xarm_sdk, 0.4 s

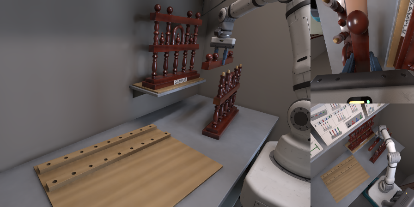R 505 -328 353, 0 1 -100, 100 10 1, 34. Base. Camera 94 684 494, 59 -72 -36, -76 -65 6
arm.set_servo_cartesian([504.8, -328.1, 353.2, 179.7, -0.8, 95.7])
arm.set_gripper_position(260)
base.move(0.0, 0.0, 0.0)

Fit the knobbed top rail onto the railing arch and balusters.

arm.set_servo_cartesian([504.8, -363.5, 364.1, 179.8, -0.3, 96.3])
arm.set_gripper_position(0)
